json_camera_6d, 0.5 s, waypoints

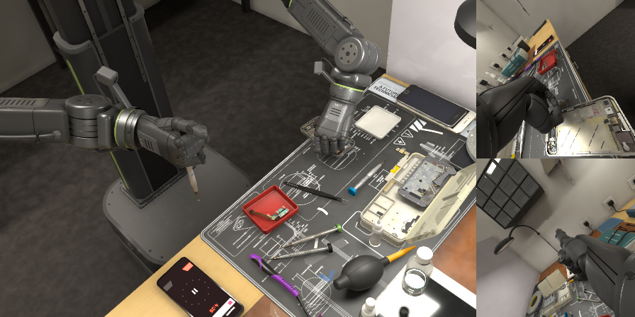R -28 -50 682, 94 -29 18, 34 69 -64, 0, tips 46 84 65, 19 39 47, 4 38 45, -11 35 39, -24 37 53. L 182 -17 990, 9 68 73, 54 -65 54, 0, tips 15 -33 91, 16 -44 92, 5 -37 58, -8 -33 52, -18 -33 47. Base. Camera 763, -11 -65 -75
{"right": {"position": [-0.028, -0.050, 0.682], "rotation": [-0.063, -0.667, -0.743, 0.341, 0.685, -0.644], "gripper": 0.000, "thumb": [0.046, 0.084, 0.065], "index": [0.019, 0.039, 0.047], "middle": [0.004, 0.038, 0.045], "ring": [-0.011, 0.035, 0.039], "little": [-0.024, 0.037, 0.053]}, "left": {"position": [0.182, -0.017, 0.990], "rotation": [-0.837, -0.341, 0.428, 0.540, -0.647, 0.539], "gripper": 0.000, "thumb": [0.015, -0.033, 0.091], "index": [0.016, -0.044, 0.092], "middle": [0.005, -0.037, 0.058], "ring": [-0.008, -0.033, 0.052], "little": [-0.018, -0.033, 0.047]}, "base": [0.000, 0.000, 0.000]}

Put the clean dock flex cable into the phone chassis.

{"right": {"position": [-0.028, -0.050, 0.682], "rotation": [-0.063, -0.667, -0.743, 0.341, 0.685, -0.644], "gripper": 0.000, "thumb": [0.046, 0.084, 0.065], "index": [0.020, 0.041, 0.047], "middle": [0.004, 0.040, 0.044], "ring": [-0.011, 0.037, 0.039], "little": [-0.024, 0.037, 0.053]}, "left": {"position": [0.182, -0.015, 0.992], "rotation": [-0.837, -0.341, 0.428, 0.539, -0.647, 0.539], "gripper": 0.000, "thumb": [0.015, -0.036, 0.089], "index": [0.016, -0.041, 0.091], "middle": [0.005, -0.036, 0.058], "ring": [-0.008, -0.034, 0.052], "little": [-0.017, -0.033, 0.046]}, "base": [0.000, 0.000, 0.000]}
